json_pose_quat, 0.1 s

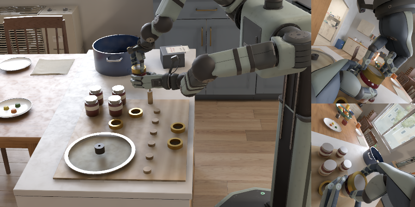R 495 -237 1018, 0 -1 -100, 19 -98 1, 50, tips 14 9 104, 21 72 105, 7 72 105, -8 36 47. L 495 -231 984, 31 -94 -14, -95 -31 -1, 51, tips 13 -7 105, 18 -70 105, 4 -71 105, -10 -70 102. Base. Camera 847 1395 1792, -21 -84 -49, -96 27 -5
{"right": {"position": [0.495, -0.237, 1.018], "rotation": [0.005, 0.996, 0.094, 0.001], "gripper": 0.050, "thumb": [0.014, 0.009, 0.104], "index": [0.021, 0.072, 0.105], "middle": [0.007, 0.072, 0.105], "ring": [-0.008, 0.036, 0.047]}, "left": {"position": [0.495, -0.231, 0.984], "rotation": [0.383, 0.609, -0.446, 0.532], "gripper": 0.051, "thumb": [0.013, -0.007, 0.105], "index": [0.018, -0.070, 0.105], "middle": [0.004, -0.071, 0.105], "ring": [-0.010, -0.070, 0.102]}, "base": [0.000, 0.000, 0.000]}

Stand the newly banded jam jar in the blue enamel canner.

{"right": {"position": [0.494, -0.237, 1.020], "rotation": [0.005, 1.000, 0.019, 0.000], "gripper": 0.035, "thumb": [0.016, 0.049, 0.091], "index": [0.018, 0.050, 0.102], "middle": [0.006, 0.051, 0.099], "ring": [-0.008, 0.037, 0.047]}, "left": {"position": [0.496, -0.233, 0.983], "rotation": [0.376, 0.616, -0.437, 0.537], "gripper": 0.036, "thumb": [0.016, -0.048, 0.093], "index": [0.017, -0.046, 0.101], "middle": [0.003, -0.060, 0.103], "ring": [-0.010, -0.065, 0.102]}}
